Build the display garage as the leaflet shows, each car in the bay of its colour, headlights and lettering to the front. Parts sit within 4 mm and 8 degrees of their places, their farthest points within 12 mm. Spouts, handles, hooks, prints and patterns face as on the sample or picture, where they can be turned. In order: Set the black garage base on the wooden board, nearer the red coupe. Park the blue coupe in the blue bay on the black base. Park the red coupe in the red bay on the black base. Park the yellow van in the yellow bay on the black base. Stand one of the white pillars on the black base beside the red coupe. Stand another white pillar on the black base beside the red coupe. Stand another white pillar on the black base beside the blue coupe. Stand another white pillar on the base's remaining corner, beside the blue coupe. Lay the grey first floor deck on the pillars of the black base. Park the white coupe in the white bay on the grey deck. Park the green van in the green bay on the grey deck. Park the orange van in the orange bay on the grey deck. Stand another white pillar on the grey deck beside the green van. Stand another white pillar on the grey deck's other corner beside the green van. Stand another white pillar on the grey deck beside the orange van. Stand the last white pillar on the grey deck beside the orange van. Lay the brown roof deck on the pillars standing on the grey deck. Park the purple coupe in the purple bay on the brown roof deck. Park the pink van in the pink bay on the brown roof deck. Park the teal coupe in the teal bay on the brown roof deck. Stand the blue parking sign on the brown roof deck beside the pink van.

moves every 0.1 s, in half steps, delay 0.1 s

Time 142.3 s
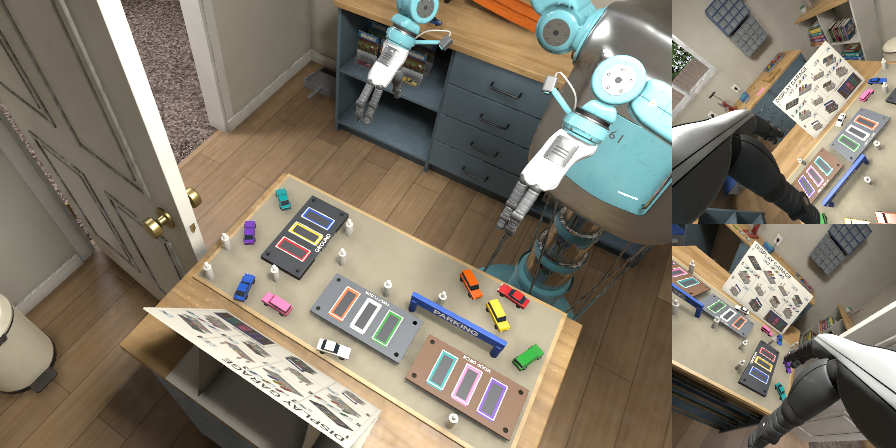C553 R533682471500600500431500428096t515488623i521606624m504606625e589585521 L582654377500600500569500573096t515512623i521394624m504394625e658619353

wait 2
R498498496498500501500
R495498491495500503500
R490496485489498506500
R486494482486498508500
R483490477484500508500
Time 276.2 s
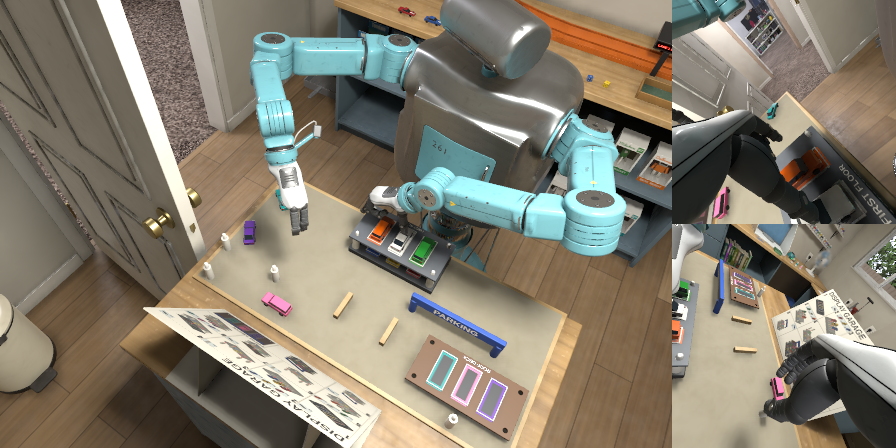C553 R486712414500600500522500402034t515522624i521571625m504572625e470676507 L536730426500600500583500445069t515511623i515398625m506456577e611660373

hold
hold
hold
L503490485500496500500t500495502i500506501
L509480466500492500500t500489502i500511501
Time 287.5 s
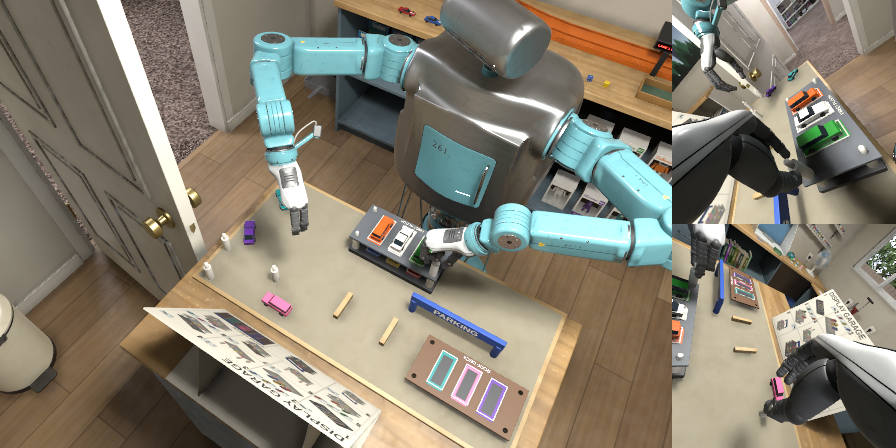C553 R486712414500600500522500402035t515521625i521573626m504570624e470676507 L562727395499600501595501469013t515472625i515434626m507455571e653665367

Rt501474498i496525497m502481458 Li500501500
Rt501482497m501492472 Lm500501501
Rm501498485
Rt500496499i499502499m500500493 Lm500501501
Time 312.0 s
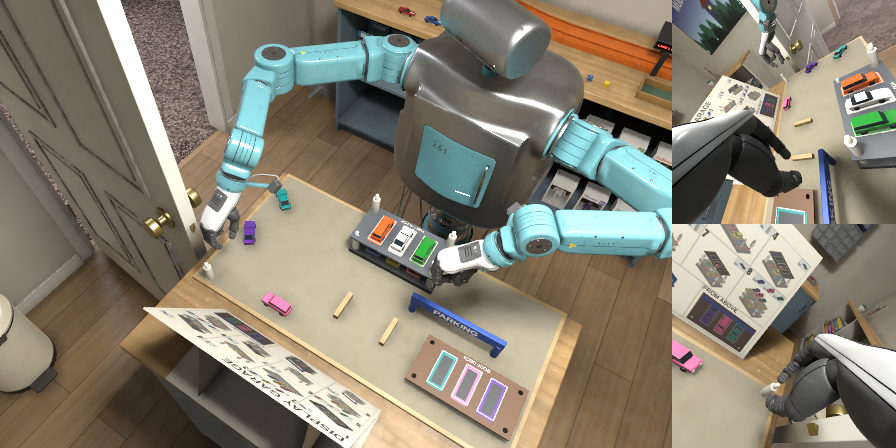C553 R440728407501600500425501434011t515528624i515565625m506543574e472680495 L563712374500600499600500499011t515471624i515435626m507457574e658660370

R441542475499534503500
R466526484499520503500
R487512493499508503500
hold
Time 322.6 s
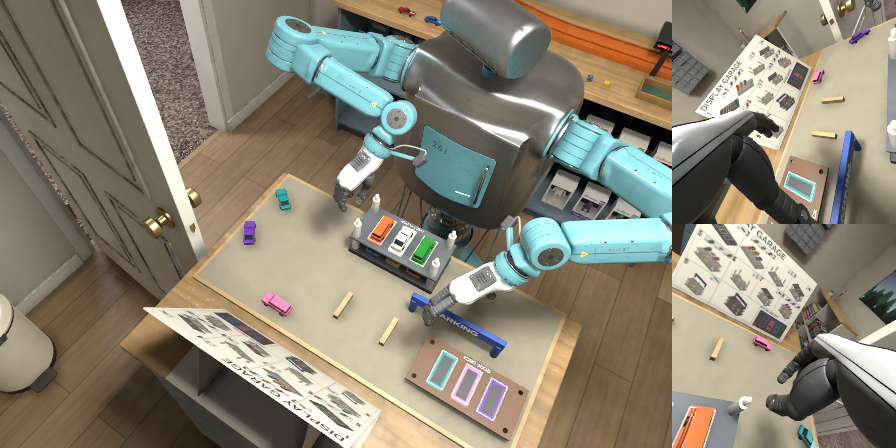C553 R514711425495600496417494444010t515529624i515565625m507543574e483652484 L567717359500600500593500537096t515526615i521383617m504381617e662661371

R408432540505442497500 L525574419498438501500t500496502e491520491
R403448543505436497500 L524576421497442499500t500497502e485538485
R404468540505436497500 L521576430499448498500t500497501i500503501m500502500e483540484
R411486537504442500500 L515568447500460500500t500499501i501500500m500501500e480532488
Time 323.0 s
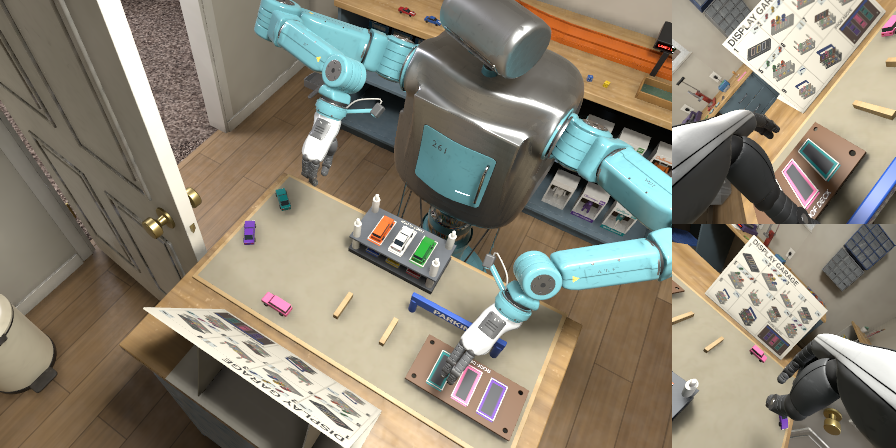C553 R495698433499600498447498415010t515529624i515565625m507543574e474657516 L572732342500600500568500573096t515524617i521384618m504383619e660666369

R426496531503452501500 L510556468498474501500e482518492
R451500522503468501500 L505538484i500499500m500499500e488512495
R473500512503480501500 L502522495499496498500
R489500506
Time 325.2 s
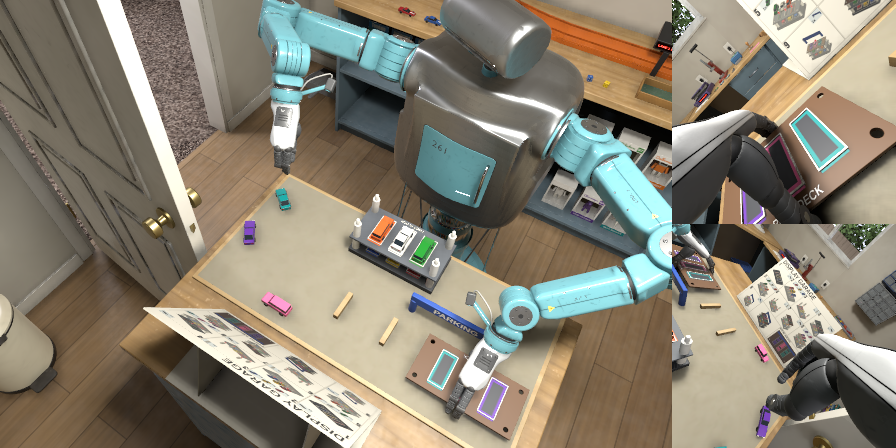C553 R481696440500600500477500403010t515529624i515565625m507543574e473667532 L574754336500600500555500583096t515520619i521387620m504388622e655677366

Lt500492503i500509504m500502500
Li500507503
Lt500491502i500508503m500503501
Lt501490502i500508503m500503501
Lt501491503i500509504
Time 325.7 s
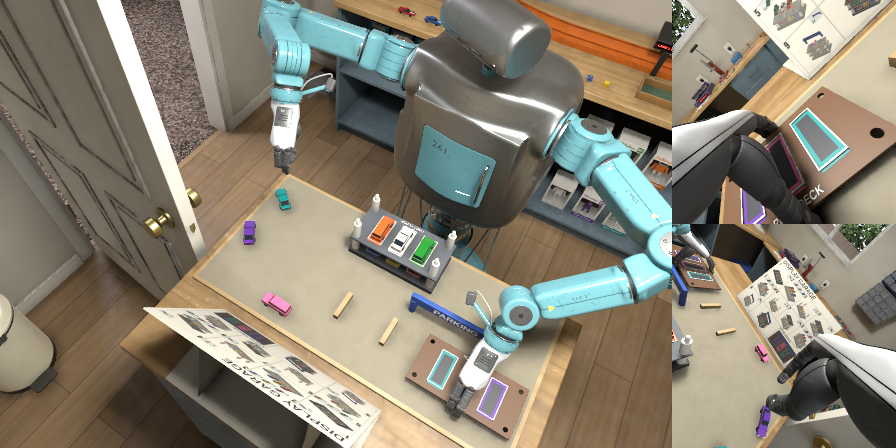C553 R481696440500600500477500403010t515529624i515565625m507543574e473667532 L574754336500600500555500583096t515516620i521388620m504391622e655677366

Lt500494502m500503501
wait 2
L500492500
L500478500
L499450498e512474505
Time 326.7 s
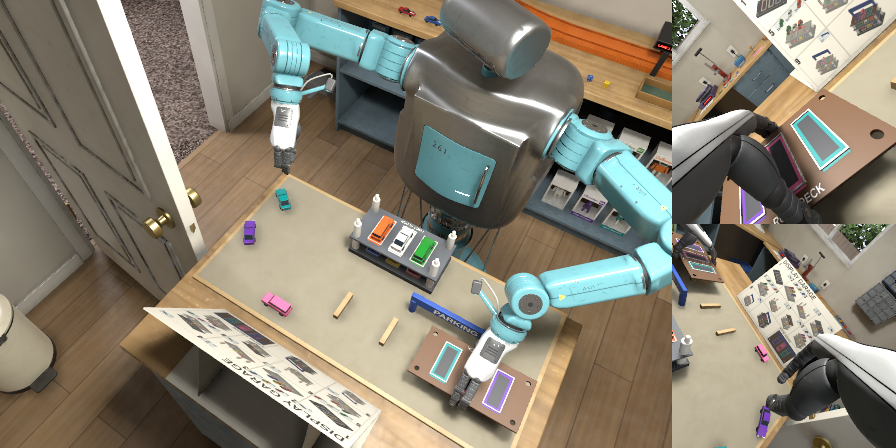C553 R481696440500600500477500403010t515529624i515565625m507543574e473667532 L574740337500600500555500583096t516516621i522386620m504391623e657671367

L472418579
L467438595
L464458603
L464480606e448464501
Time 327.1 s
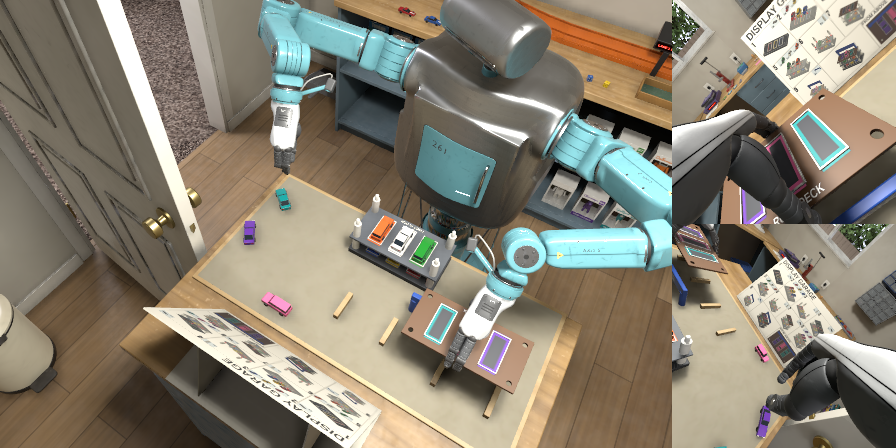C553 R481696440500600500477500403010t515529624i515565625m507543574e473667532 L568723355500600500555500583096t516516621i522386620m504391623e653661368

L464494606t499495501i498512504m501503501
L464500606
L464500606
L465500605e410472514
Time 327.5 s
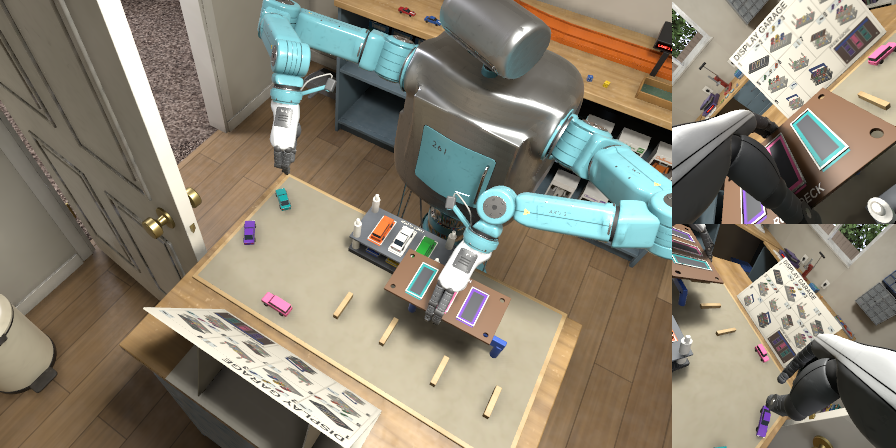C553 R481696440500600500477500403010t515529624i515565625m507543574e473667532 L560721377500600500555500583096t516516620i521387620m504391623e637655369

L465500605e405472521
L464498606e399472531
L464500606
L465500600
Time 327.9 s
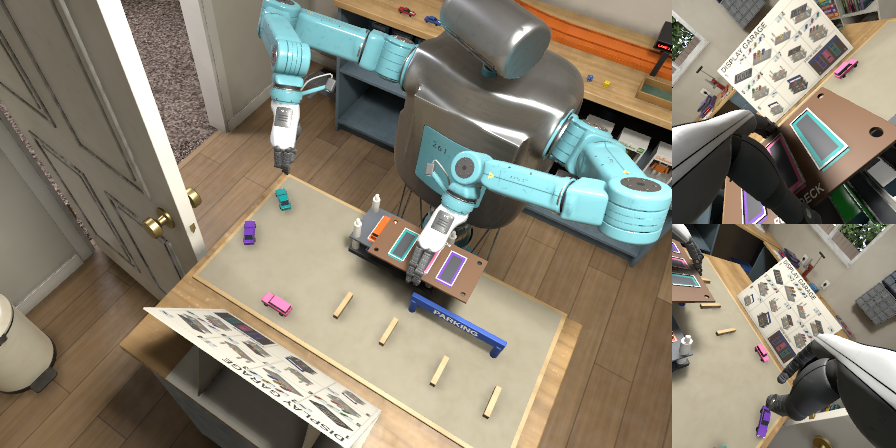C553 R481696440500600500477500403010t515529624i515565625m507543574e473667532 L553721399500600500555500583096t516516620i521387620m505391623e616649375

L468500592
L475500572
L485502549
L493508524
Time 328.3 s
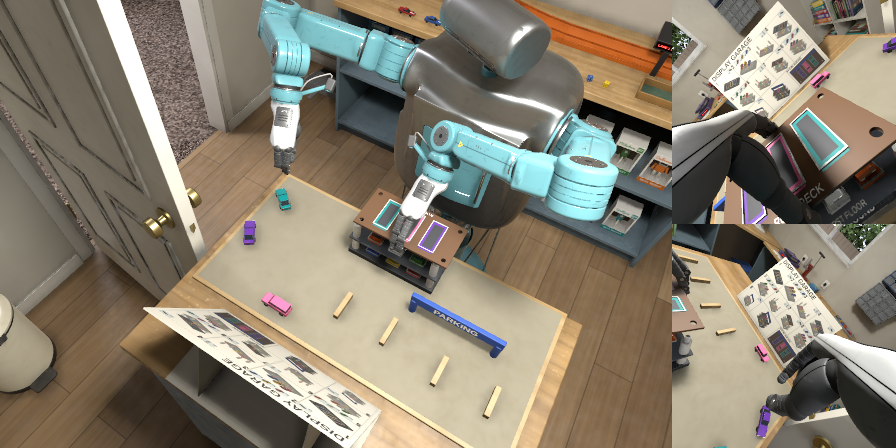C553 R481696440500600500477500403010t515529624i515565625m507543574e473667532 L548721416500600500555500583096t516516620i521387620m505391623e603648382

L497512506
L500508500
hold
L500500500
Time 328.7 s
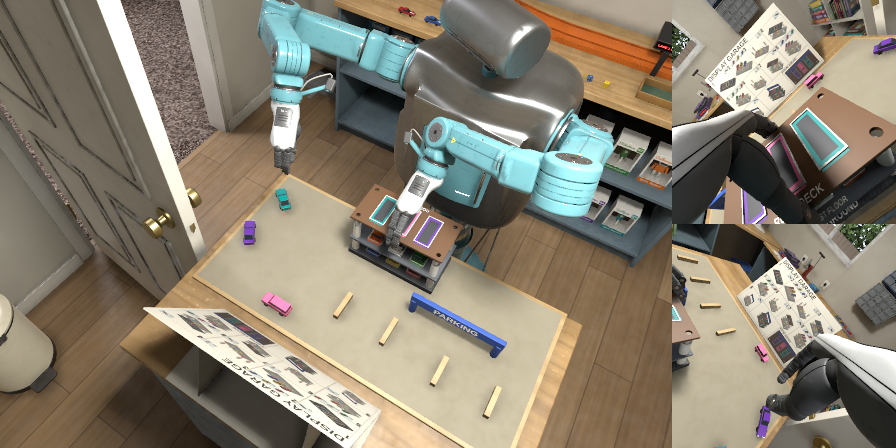C553 R481696440500600500477500403010t515529624i515565625m507543574e473667532 L547723419500600500555500583096t516516620i521387620m505391623e600649384

hold
hold
L501504497t498495501i500511504
L501508497499498503500
L499510498
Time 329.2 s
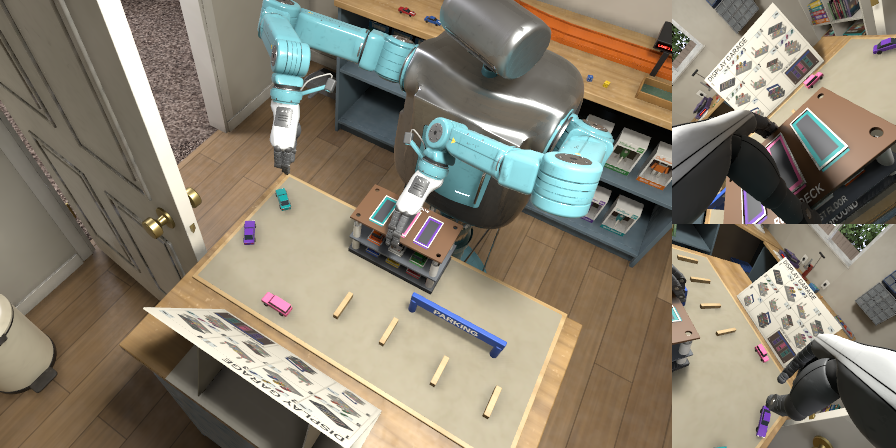C553 R481696440500600500477500403010t515529624i515565625m507543574e473667532 L547724419500600500555500583096t515516620i521387620m505391623e600649384

L500510500
L500508500
L500506500
L500504500
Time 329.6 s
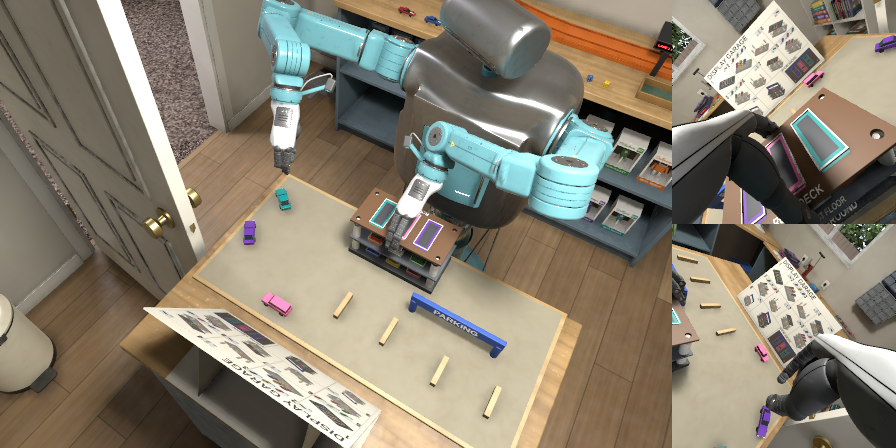C553 R481696440500600500477500403010t515529624i515565625m507543574e473667532 L547726418499600500555501584096t515516620i522387621m505391623e599651384

hold
hold
Lt500495501m499503500
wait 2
L498500501
L498504501e497496504
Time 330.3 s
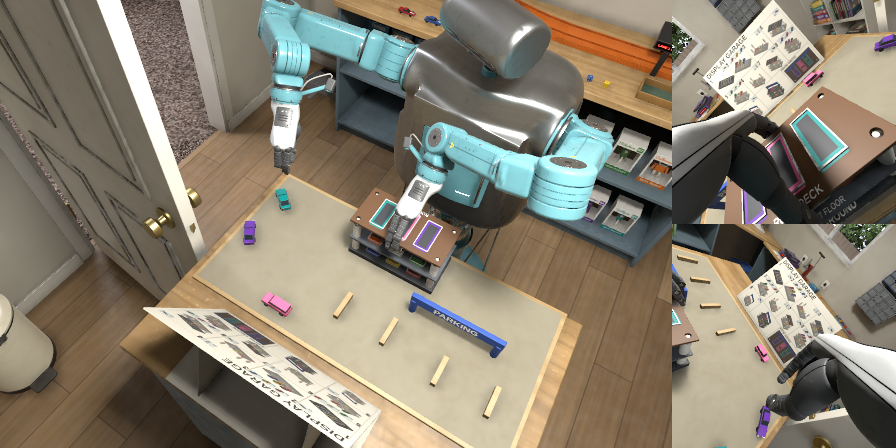C553 R481696440500600500477500403010t515529624i515565625m507543574e473667532 L547726419499600500555501584096t515516620i521387621m504391623e598651384

L500508500
L500510500
L500512500
L500512500
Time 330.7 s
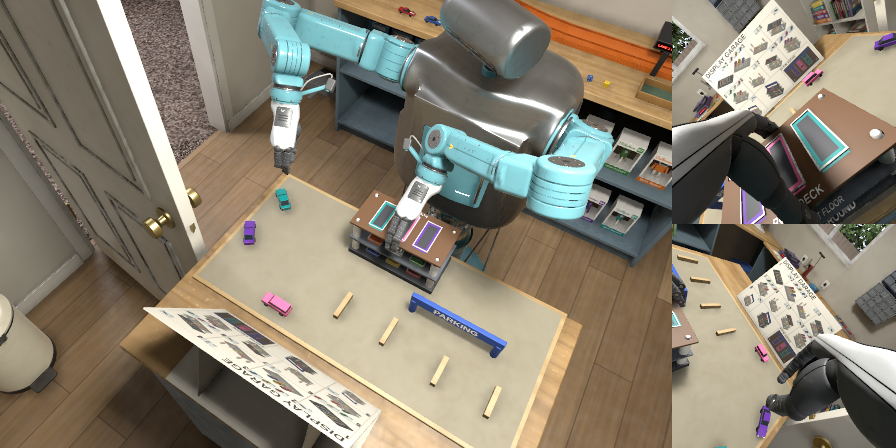C553 R481696440500600500477500403010t515529624i515565625m507543574e473667532 L546728418499600500555501584096t515516620i521387621m504392623e598651384

L500510500
L498508501
hold
hold
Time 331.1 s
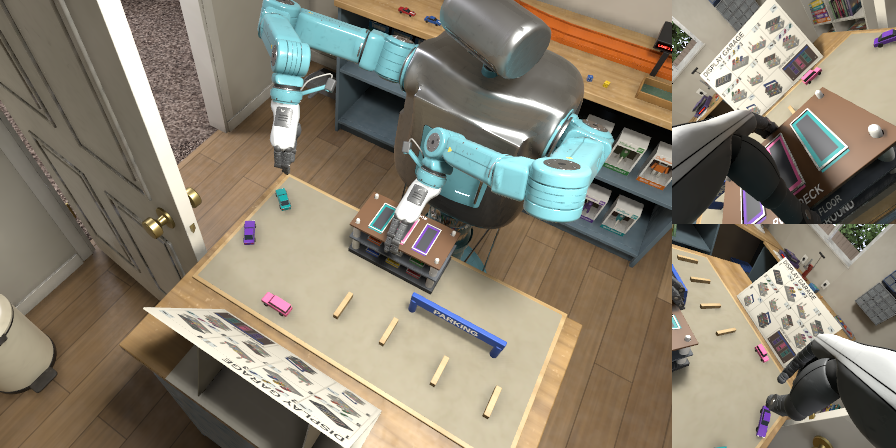C553 R481696440500600500477500403010t515529624i515565625m507543574e473667532 L546730418499600500555501584096t515516620i521387621m504392623e597652384

L500502500t501496501i499509503m501502501
Lt500499500i500503501m500501500
Lt500501500i500499500m500499500
Lt500501499i500499499m500499499
Lt500502499i500499499m500498499
Lt500502499i500498499m500497498
Lt500505497i500494496m500493496
Lt500506497i500496497m500493496
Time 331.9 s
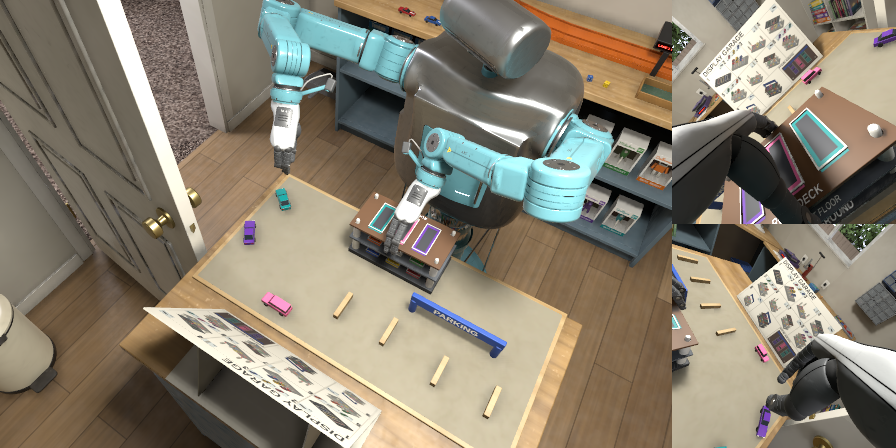C553 R481696440500600500477500403010t515529624i515565625m507543574e473667532 L546730418499600500555501584096t515519619i521384619m504389622e597653384

Lt499504498i500498498
L500494500t500502499m500497499
L500482500i500501500
L500464500
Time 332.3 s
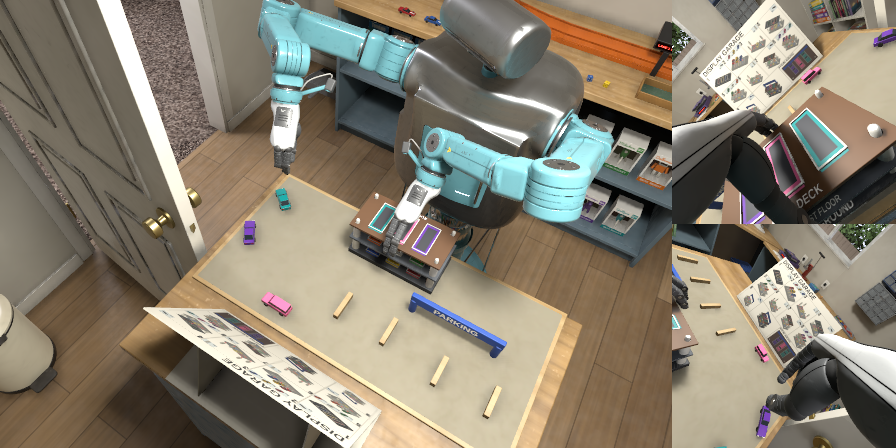C553 R481696440500600500477500403010t515529624i515565625m507543574e473667532 L546730419499600500555501584096t514524616i521381616m504382618e597652384

L500444500
L500436500
L500446500e522468507
L500466500
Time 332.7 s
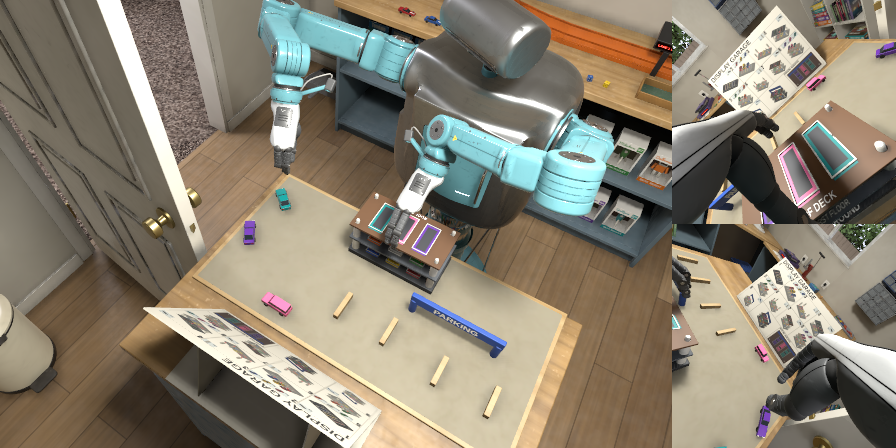C553 R481696440500600500477500403010t515529624i515565625m507543574e473667532 L546720419499600500554501584096t515525616i521382616m504381618e601647384

L500484500
hold
hold
hold
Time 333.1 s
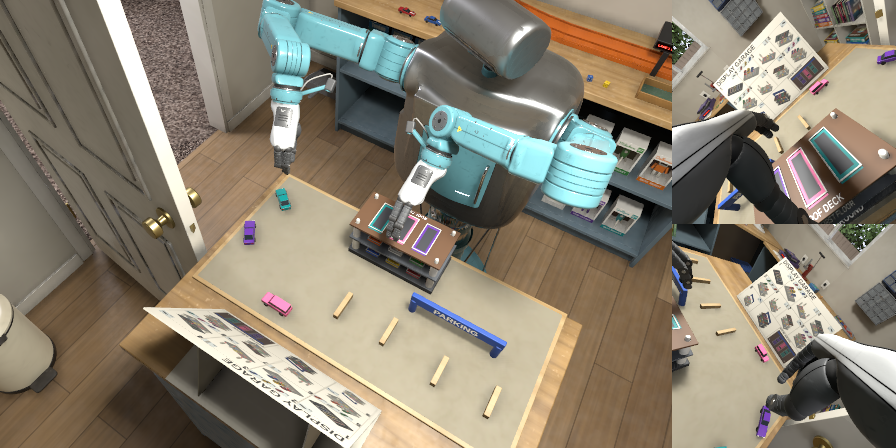C553 R481696440500600500477500403010t515529624i515565625m507543574e473667532 L546715419499600500555501584096t515525616i521382616m504381618e603644385

B499496500
B498486500
B497474500
B496462500
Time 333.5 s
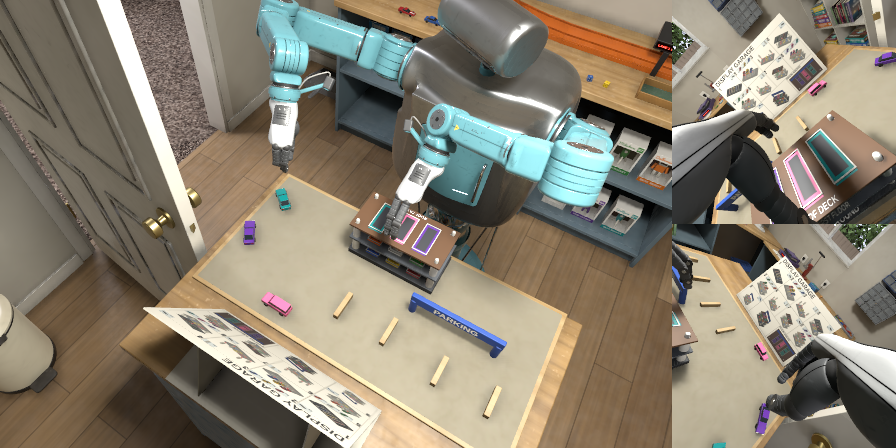C553 R478696443500600500477500403010t515529624i515565625m507543574e469667536 L543715422499600500555501584096t515525616i521382616m504381618e599644389

B494452500
B493445500
B493441500
B493438500
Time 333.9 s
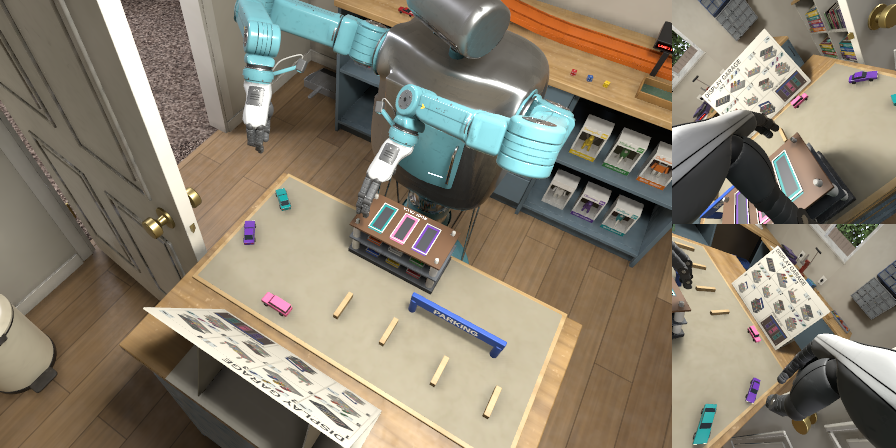C553 R463696458500600500477500403010t515529624i515565625m507543574e457667549 L529715437499600500555501584096t515525616i521382616m504381618e587644401

B492437500
B492439500
B493443500
B494450500
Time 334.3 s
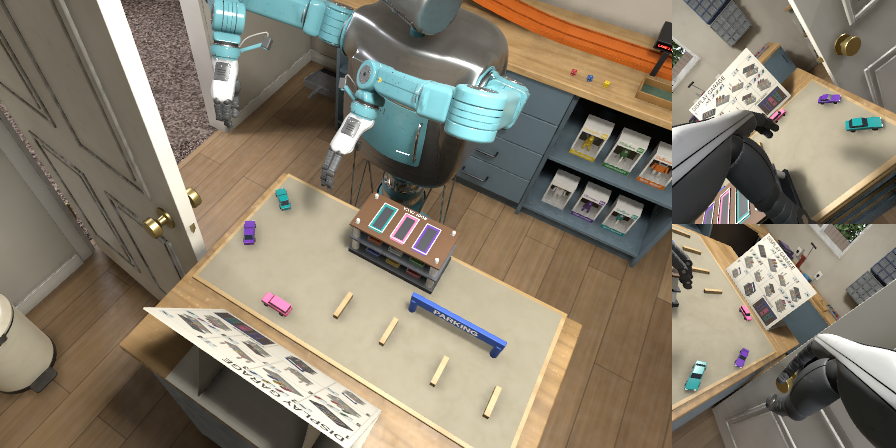C553 R442696481500600500477500403010t515529624i515565625m507543574e434667573 L507715460499600500555501584096t515525616i521382616m504381618e564644426

B495458500
B496468500
B497479500
B499491500
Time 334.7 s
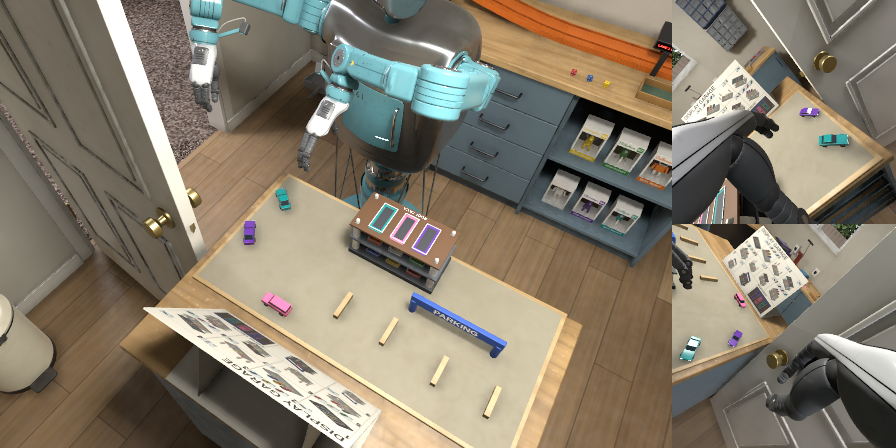C553 R431697491500600500477500403010t515529624i515565625m507543574e425667583 L497715470499600500555501584096t515525616i521382616m504381618e554644435

R503500496
hold
hold
hold
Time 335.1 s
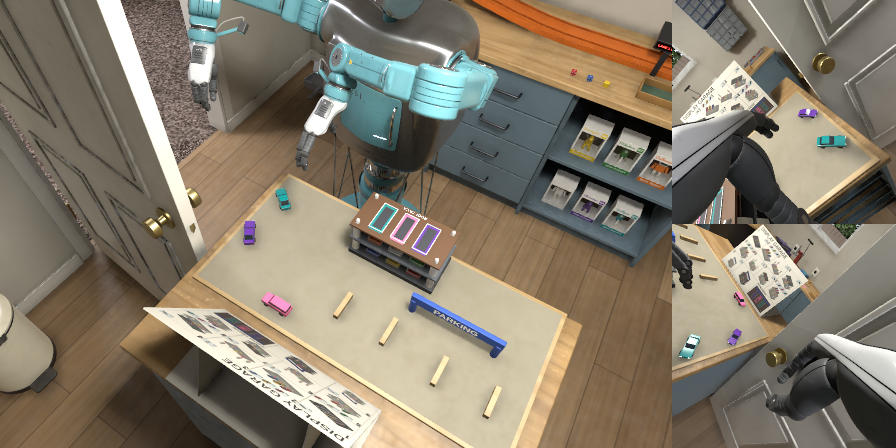C553 R431697491500600500477500403010t515529624i515565625m507543574e423667584 L497715470499600500554501584096t515525616i521382616m504381618e553644437

hold
hold
L492500493500506500500t500499501i500500501m500502502
L481500485500512500500t500493505i500506505m500508505
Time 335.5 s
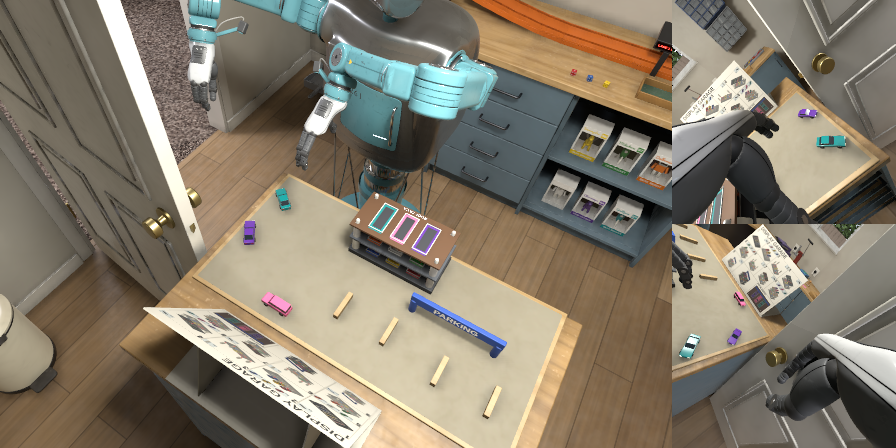C553 R431697491500600500477500403010t515529624i515565625m507543574e423667584 L496715470499600500555501584096t515525616i521382616m504381618e553644437

L463504470500522500500t501488507i500512508m500513507
L447510456500532500500t501489506i500515508m500513505
L431522444500542500500t500489504i500516505m500513502
L422534435500550500500t500488502i500513502m500511500e514550467
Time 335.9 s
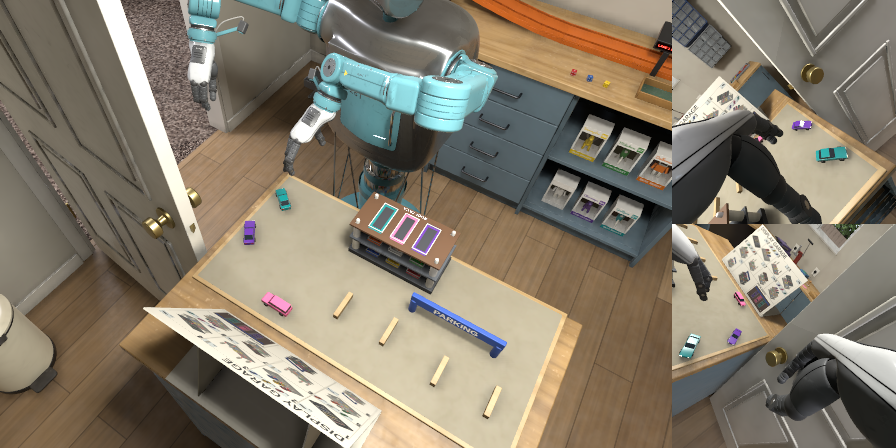C553 R431697491500600500477500403010t515529624i515565625m507543574e423667584 L487717463499600500569500572096t515514623i521394624m504395625e555648433

L418552431500552500500t500489501i500510500m500513500e504556473
Re500500500 L416564432500554500500t500494500i500506498m500513500e495564478
L416570432501554502500t500493500i500508499m500513500e484572483
L418570433499552503500t500489500i500512500m500512500e476570493
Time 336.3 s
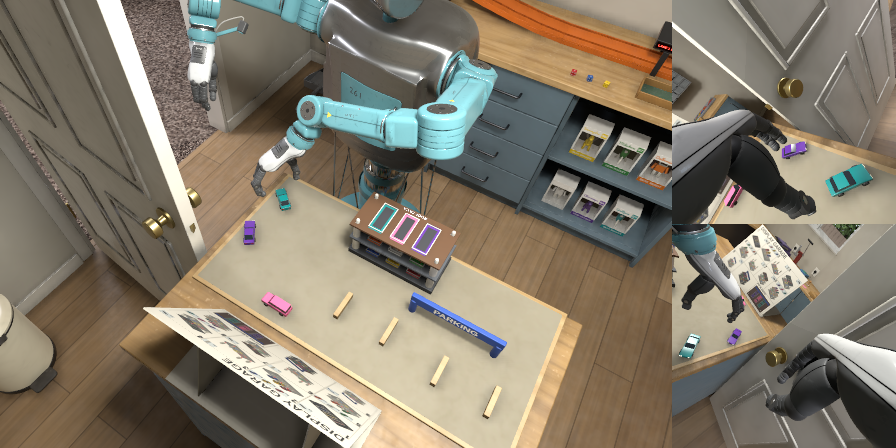C553 R431696491500600500477500403010t515529624i515565625m507543574e423667584 L468729448501600500593499537075t515501624i521410625m504413625e555664426

L427564439499546503500t500487500i500513500m500512500e467566502
L436556448499540503500t500488500i500512500m500510500e464562508
L453538464501528502500t500489500i500505500m500505500
L471522479501518502500t500490500i500505500m500503500
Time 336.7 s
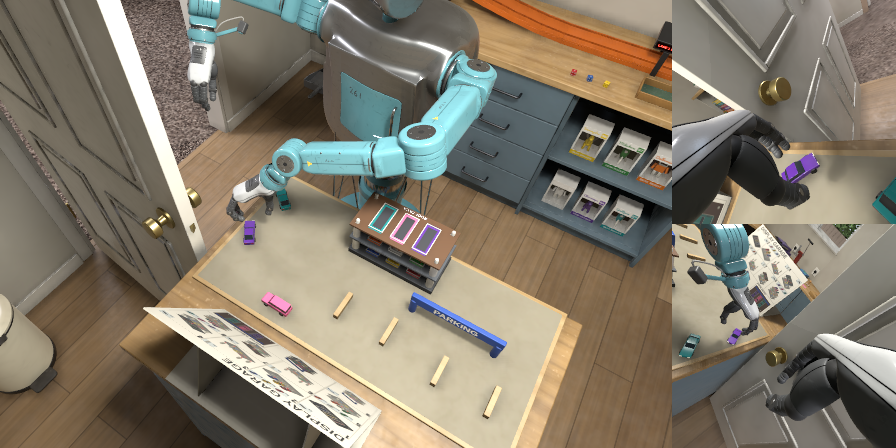C553 R431697491500600500477500403010t515529624i515565625m507543574e423667584 L455741437501600500600499509047t515486624i521424625m504426625e548676427

L486510491t500499500i500502500
Lt500496500i500506500m500504500
Li500501500m500501500
Li500502500
